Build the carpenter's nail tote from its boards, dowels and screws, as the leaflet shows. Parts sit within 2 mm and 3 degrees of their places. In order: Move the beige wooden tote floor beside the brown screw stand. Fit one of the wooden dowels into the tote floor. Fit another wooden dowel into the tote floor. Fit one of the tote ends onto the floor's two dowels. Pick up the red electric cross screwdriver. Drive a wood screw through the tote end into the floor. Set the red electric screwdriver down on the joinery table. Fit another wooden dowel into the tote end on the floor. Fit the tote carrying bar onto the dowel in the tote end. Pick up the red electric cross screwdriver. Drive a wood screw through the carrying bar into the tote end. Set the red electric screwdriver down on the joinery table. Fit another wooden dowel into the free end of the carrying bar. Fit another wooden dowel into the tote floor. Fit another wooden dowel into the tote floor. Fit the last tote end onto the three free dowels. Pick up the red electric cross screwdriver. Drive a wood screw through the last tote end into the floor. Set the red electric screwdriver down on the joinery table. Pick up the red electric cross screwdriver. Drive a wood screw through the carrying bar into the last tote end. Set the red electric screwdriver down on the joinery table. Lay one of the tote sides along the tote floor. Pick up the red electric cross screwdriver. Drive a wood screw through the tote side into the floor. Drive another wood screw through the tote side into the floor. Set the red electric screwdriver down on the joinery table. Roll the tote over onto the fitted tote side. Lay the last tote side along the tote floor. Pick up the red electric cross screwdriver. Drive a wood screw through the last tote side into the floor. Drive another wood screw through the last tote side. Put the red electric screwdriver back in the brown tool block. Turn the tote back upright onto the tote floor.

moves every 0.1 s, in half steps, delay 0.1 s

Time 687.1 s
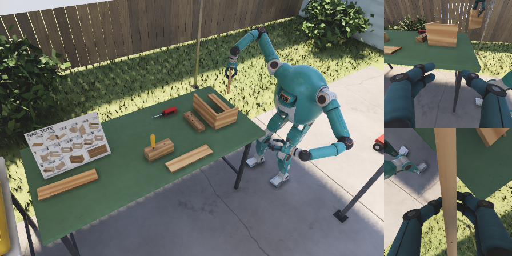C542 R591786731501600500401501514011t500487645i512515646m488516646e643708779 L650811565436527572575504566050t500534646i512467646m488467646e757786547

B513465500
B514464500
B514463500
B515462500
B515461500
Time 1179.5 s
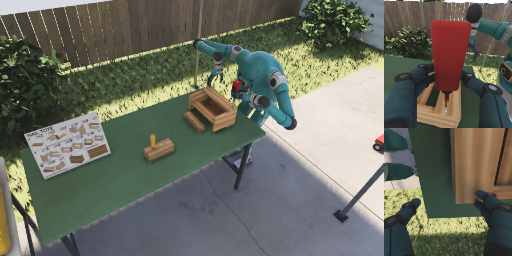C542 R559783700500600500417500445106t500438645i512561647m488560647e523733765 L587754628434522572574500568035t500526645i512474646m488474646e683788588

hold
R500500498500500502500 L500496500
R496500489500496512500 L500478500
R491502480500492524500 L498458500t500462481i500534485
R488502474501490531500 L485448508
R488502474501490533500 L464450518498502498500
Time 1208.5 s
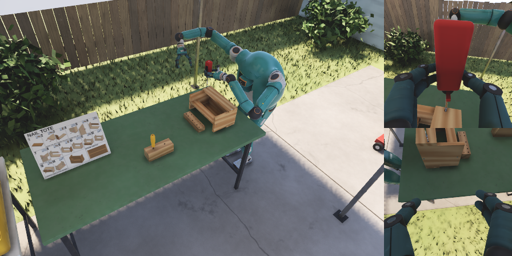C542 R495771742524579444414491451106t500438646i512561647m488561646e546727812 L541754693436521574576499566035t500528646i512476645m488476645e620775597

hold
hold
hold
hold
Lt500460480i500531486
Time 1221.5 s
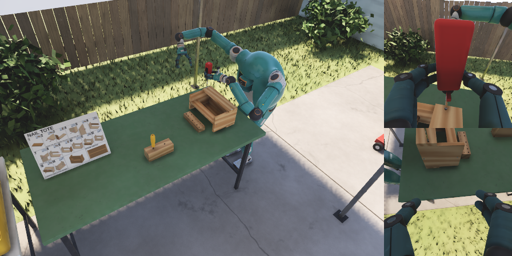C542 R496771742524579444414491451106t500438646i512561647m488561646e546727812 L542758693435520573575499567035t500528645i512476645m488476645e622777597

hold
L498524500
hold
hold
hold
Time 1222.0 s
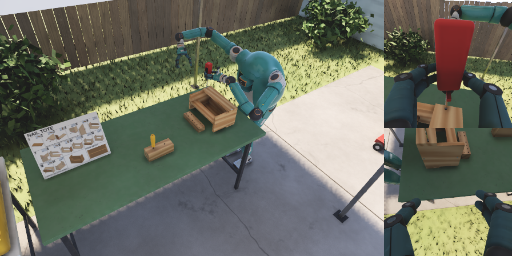C542 R496771742524579444414491451106t500438646i512561647m488561646e546727812 L542758693435520573575499567035t500528645i512476645m488476645e622777597

hold
hold
hold
hold
hold
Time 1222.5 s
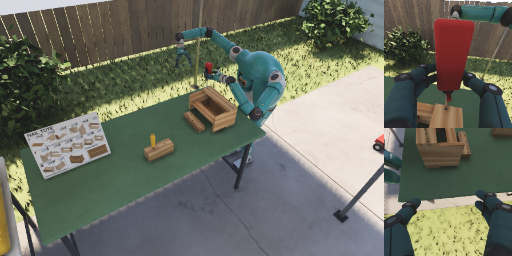C542 R496771742524579444414491451106t500438646i512561647m488561646e546727812 L542758693435520573575499567035t500528645i512476645m488476645e622777597

hold
hold
L500524500
L500524500497504495500
hold
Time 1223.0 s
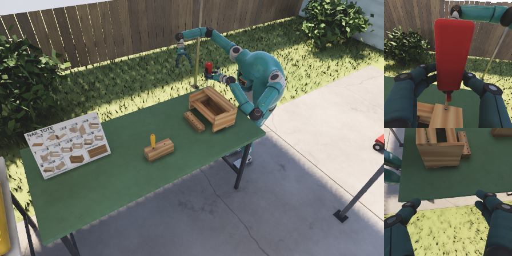C542 R496771742524579444414491451106t500438646i512561647m488561646e546727812 L542758693435520573575499566035t500528645i512476645m488476645e622777597

L498526500
hold
hold
hold
hold
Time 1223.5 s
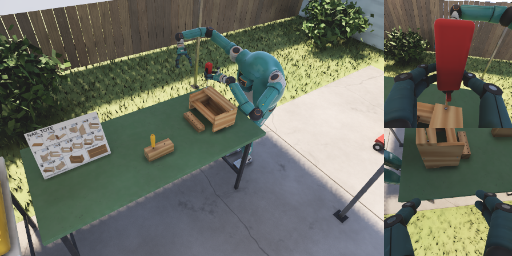C542 R496771742524579444414491451106t500438646i512561647m488561646e546727812 L542758693435520573575499566035t500528645i512476645m488476645e622777597

hold
hold
hold
L498526500
hold
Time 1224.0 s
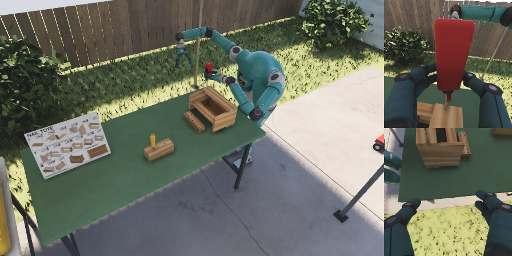C542 R496771742524579444414491451106t500438646i512561647m488561646e546727812 L542759693435520573575499566035t500528645i512476645m488476645e622777597

hold
L500526500
hold
L498526500495502495500
hold
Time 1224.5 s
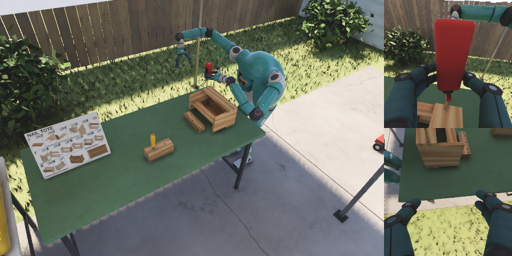C542 R496771742524579444414491451106t500438646i512561647m488561646e546727812 L542759693435521573575500566035t500528645i512476645m488476645e622777597

hold
hold
hold
hold
L498526500
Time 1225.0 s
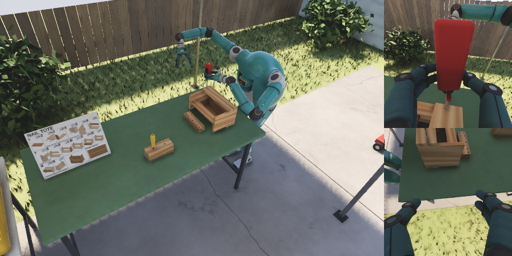C542 R496771742524579444414491451106t500438646i512561647m488561646e546727812 L542759693435521573575499567035t500528645i512476645m488476645e622777597

hold
hold
L500526500
hold
L498526500
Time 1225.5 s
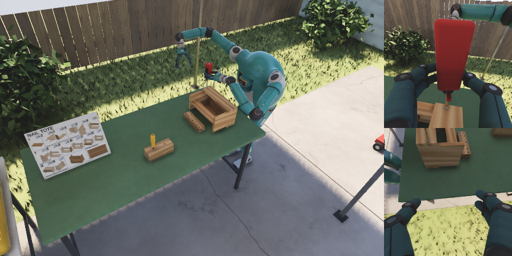C542 R496771742524579444414491451106t500438646i512561647m488561646e546727812 L542759693435521573575500567035t500528645i512476645m488476645e622778597

hold
hold
hold
L498528500
hold
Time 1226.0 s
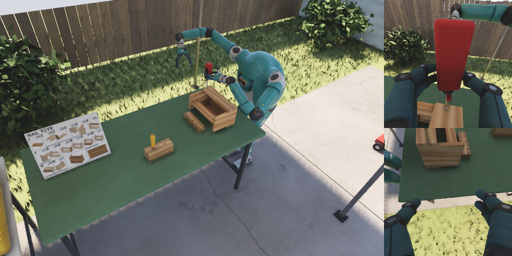C542 R496771742524579444414491451106t500438646i512561647m488561646e546727812 L542759693435521573575500567035t500528645i512476645m488476645e622778597

hold
hold
hold
hold
hold
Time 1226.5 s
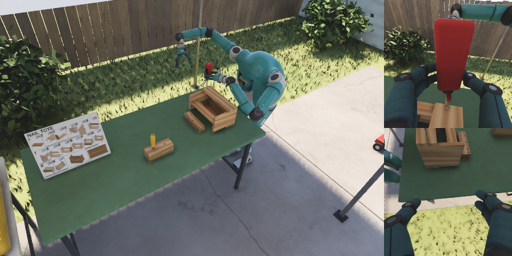C542 R496771742524579444414491451106t500438646i512561647m488561646e546727812 L542759693435521573575500567035t500528645i512476645m488476645e622778597

hold
hold
hold
hold
hold
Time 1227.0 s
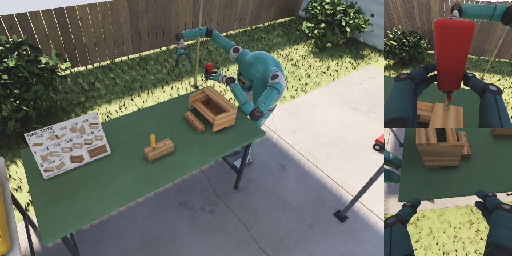C542 R496771742524579444414491451106t500438646i512561647m488561646e546727812 L542759693435521573575499567035t500528645i512476645m488476645e622778597

hold
hold
hold
hold
hold
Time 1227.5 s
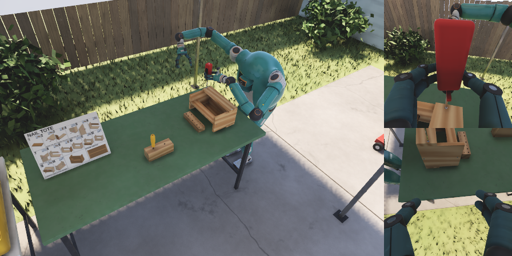C542 R496771742524579444414491451106t500438646i512561647m488561646e546727812 L542759693435521573575499567035t500528645i512476645m488476645e622778597

hold
L500526500
hold
hold
L498526500497504493500
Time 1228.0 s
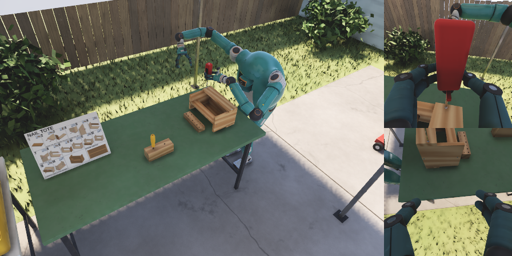C542 R496771742524579444414491451106t500438646i512561647m488561646e546727812 L542759693435521573575500567035t500528645i512476645m488476645e622778597

hold
hold
hold
L500528500
hold
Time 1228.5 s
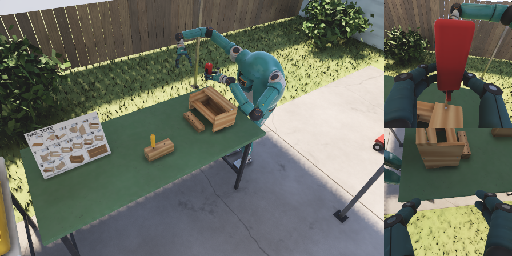C542 R496771742524579444414491451106t500438646i512561647m488561646e546727812 L542759693435521573575499566035t500528645i512476645m488476645e622778597

hold
hold
hold
hold
hold
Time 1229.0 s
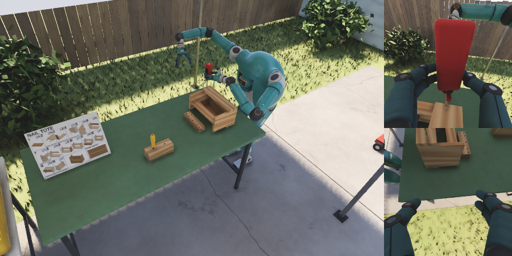C542 R496771742524579444414491451106t500438646i512561647m488561646e546727812 L542759693435521573575499566035t500528645i512476645m488476645e622778597

hold
hold
hold
hold
hold
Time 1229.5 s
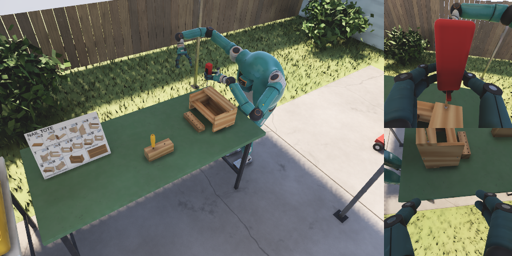C542 R496771742524579444414491451106t500438646i512561647m488561646e546727812 L542760693435521573575499566035t500528645i512476645m488476645e622778597

hold
hold
L498526502
hold
hold
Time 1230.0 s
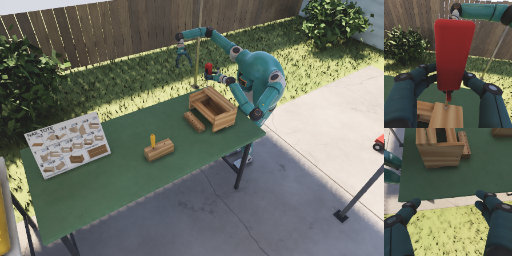C542 R496771742524579444414491451106t500438646i512561647m488561646e546727812 L542760693435521573575499566035t500528645i512476645m488476645e622778597

hold
hold
hold
hold
hold
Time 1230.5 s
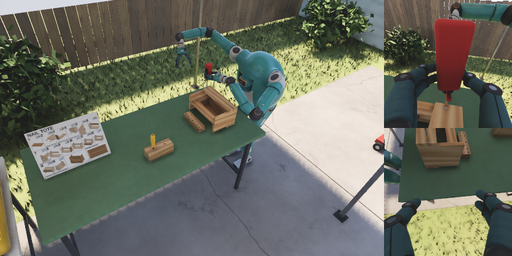C542 R496771742524579444414491451106t500438646i512561647m488561646e546727812 L542760693435521573575499566035t500528645i512476645m488476645e622778597

hold
hold
hold
hold
hold
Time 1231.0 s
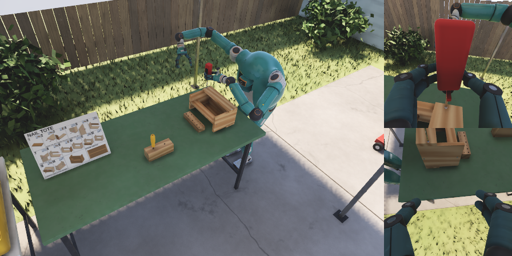C542 R496771742524579444414491451106t500438646i512561647m488561646e546727812 L542760693435521573575499566035t500528645i512476645m488476645e622778597

hold
hold
L498528500
hold
hold
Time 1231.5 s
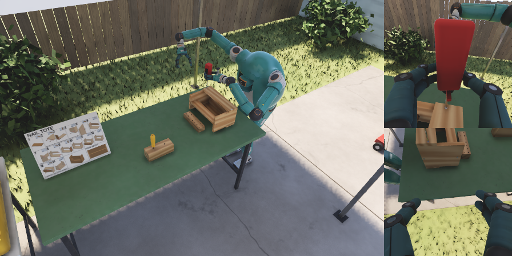C542 R496771742523579444414491451106t500438646i512561647m488561646e546727812 L542760693435521573575499566035t500528645i512476645m488476645e622778597

hold
hold
hold
hold
hold
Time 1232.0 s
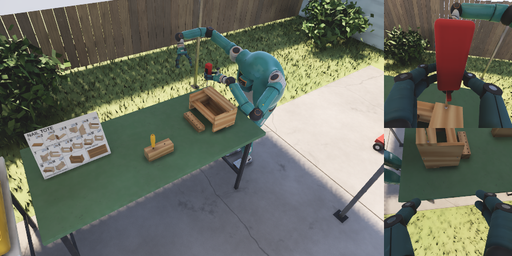C542 R496771742524579444414491451106t500438646i512561647m488561646e546727812 L542760693435521573575499566035t500528645i512476645m488476645e622778597

hold
hold
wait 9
L498528502
hold
hold
